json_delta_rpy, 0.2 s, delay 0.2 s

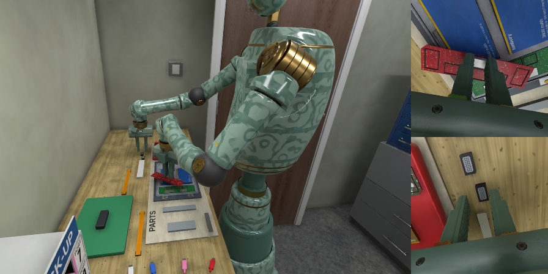R 539 -187 36, -2 0 -100, 97 23 -2, 26. L 357 55 56, 0 0 -100, -91 41 0, 15. Base. Camera 215 784 549, 1 -92 -40, -100 -3 6

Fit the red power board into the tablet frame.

{"left": {"position": {"x": 0.5, "y": -48.5, "z": -1.5}, "rotation": {"roll": 0.0, "pitch": 0.2, "yaw": 13.1}, "grip": 0.08}}
